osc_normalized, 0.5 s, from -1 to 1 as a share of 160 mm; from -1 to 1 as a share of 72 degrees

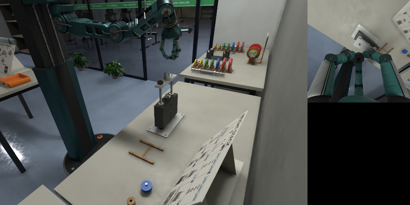R 670 15 387, 0 3 -100, -15 -99 -3, 22, tips 0 -19 152, 17 10 151, -17 10 152. Base. Camera 858 -841 636, -28 81 -51, 95 30 -4

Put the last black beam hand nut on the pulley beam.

[0.005, -0.017, -0.139, 0.000, 0.000, 0.000, 0.91, 0.000, 0.000, 0.000, 0.007, 0.000, 0.001, 0.000, 0.000, 0.000, 0.000, 0.000, 0.000]
